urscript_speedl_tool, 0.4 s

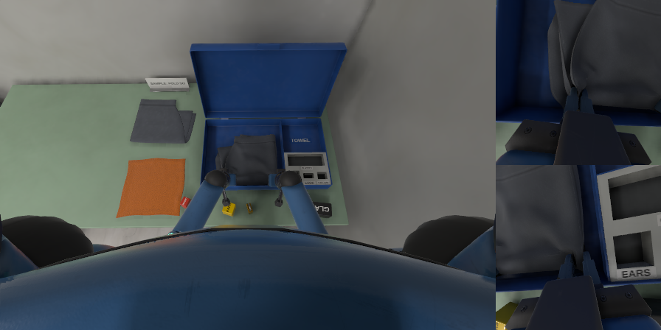R 120 925 345, -11 92 37, 99 10 4, 20. L -84 924 346, 11 92 37, 99 -10 -4, 7. Base. Head 0 66. Camera 967, 0 91 41, 100 0 0

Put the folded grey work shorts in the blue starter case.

speedl(in_tool([0.004, 0.022, -0.013, -0.01, 0.00, -0.01]), a=5) # right
rq_move(144) # right
speedl(in_tool([0.003, -0.022, -0.012, 0.01, 0.01, 0.00]), a=5) # left
rq_move(147) # left
set_base([0.000, 0.000, 0.000])
set_head([0.00, 0.00])
